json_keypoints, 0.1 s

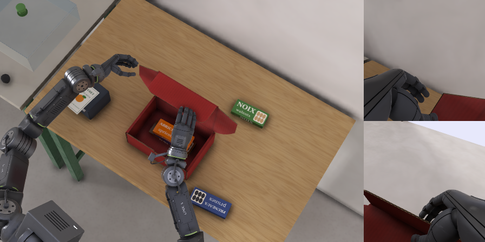R 656 -31 248, 89 39 -25, 27 0 96, 28, tips 12 19 104, 18 59 105, 3 60 105, -11 61 102, -24 61 92. L 727 214 198, 40 -85 -36, -91 -42 0, 28, tips 13 -19 104, 18 -60 105, 3 -59 105, -10 -60 102, -23 -62 92. Base. Camera -5 -433 1905, 35 21 -91, 55 -84 1
{"right": {"points": [549.6, -77.6, 277.5, 649.3, -30.6, 224.4, 662.4, -30.5, 270.6], "thumb": [12.4, 18.7, 104.2], "index": [18.0, 59.0, 104.9], "middle": [2.7, 59.7, 105.1], "ring": [-10.6, 60.5, 102.3], "little": [-23.5, 61.4, 92.2]}, "left": {"points": [679.2, 315.3, 240.7, 705.2, 203.7, 197.7, 748.4, 224.0, 197.7], "thumb": [12.7, -19.2, 104.0], "index": [17.5, -60.0, 104.9], "middle": [3.1, -59.3, 105.2], "ring": [-10.2, -60.1, 102.2], "little": [-22.9, -61.7, 91.7]}, "base": [0.0, 0.0, 0.000]}

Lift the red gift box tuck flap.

{"right": {"points": [524.7, -82.4, 299.6, 623.1, -31.8, 247.4, 636.3, -32.4, 293.7], "thumb": [12.4, 18.9, 104.2], "index": [17.4, 59.1, 104.7], "middle": [2.9, 59.8, 105.0], "ring": [-10.6, 60.1, 102.4], "little": [-23.6, 61.4, 92.2]}, "left": {"points": [679.3, 315.6, 240.4, 705.3, 204.1, 197.5, 748.4, 224.3, 197.4], "thumb": [12.9, -19.2, 104.0], "index": [17.5, -59.2, 104.9], "middle": [3.1, -59.9, 105.3], "ring": [-10.2, -60.0, 102.2], "little": [-23.0, -61.4, 91.6]}, "base": [0.1, 0.2, 0.000]}
